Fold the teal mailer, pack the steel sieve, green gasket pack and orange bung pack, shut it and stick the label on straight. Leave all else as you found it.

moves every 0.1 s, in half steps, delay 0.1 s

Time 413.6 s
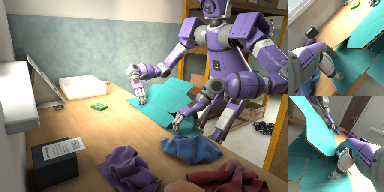C519 R500596504522594475512472405089t512494623i521598625m504597626r487597622e536566587 L548600431500600500598500519070t515496624i521411626m504411625r487409622e645542427

Rt499503501i505492502 Lt501498500
R510530498506492501500t500503501 Li501494499m499493502
R512532498510488502500t500504501
R514534498512488502500
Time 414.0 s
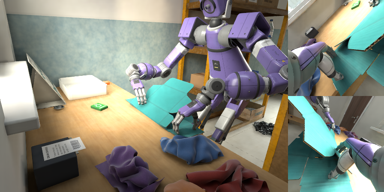C519 R500597504521595477514474404087t513496624i521599625m504597626r487597622e536565587 L548600431500600500598500519071t515496624i521409625m504411625r487409622e645542427

R516536496516488502500t500502501i504490502 Li500501500m500492503
R517538495519486503500t501501500i504489502 Li499504500
R519540495521486505500i504487502 Lm500491503
Rt501500500 Li500503500m500490503
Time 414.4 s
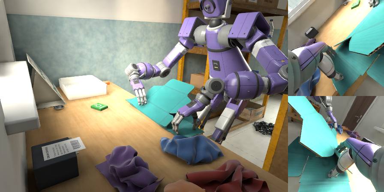C519 R500597504521596482519478404086t514498625i520602624m504597626r487597622e534564585 L547600431500600499598500519072t515497624i521408625m504412625r487409622e645542427

Rt501498500i505484503
Ri505484503 Li500502501
Ri505483503 Lt501497501m500489504
Ri505482503
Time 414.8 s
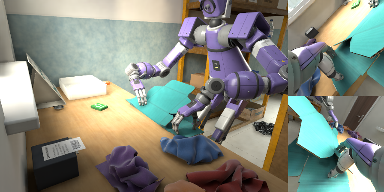C519 R500597504520596482519478404088t515497625i520601624m504597626r487597622e534564585 L547600431500600499598500519070t515496624i521410625m504412625r487409622e645542427

Ri505481503 Li500502500m500488503
Ri505481503 Li500501500
Ri505480503 Li500499500m500487502
hold
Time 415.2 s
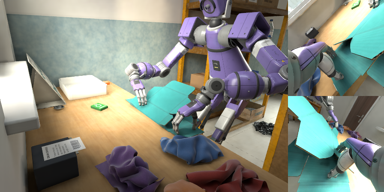C519 R500597504520596482519478404087t515496625i520600624m504597626r487597622e534564585 L547600431500600499598500519069t515495625i521411626m504412625r487409622e645542427

Ri506479503 Lm499487502
Lt500499500m499486502
Ri506479503
R516536502514492500500i505478502 Lt500499500
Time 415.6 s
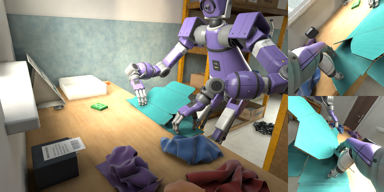C519 R500597503520596483519479404087t515496625i521599625m504597626r487597622e534564585 L547600431500600499598500519070t515495625i521410626m504410626r487409622e645542427

R511528506500494498500 Lm500498501
R510520511487494494500 Lt500495500i500503500m500502500
R508518513481494493500t499503500 Lt500492500i500504500m500504500
R506518511483496493500 Lt500492500
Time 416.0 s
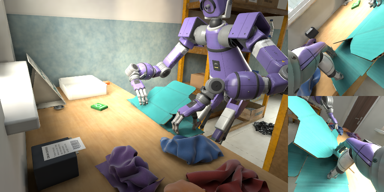C519 R501596504523594475519470406085t514495624i524592626m504597626r487597622e536566586 L547600431500600500598500519070t515496625i521410625m504410625r487409622e645542427

R507522507491494495500t501503500i501488500 Lt500493500
R509526503502492500500i501491501 Lt501495500m500502500
R512532498511486504500t502502501i501494501 Lt501497500i500502500
R516538496520482509500t502502501i501495501 Lm500501501
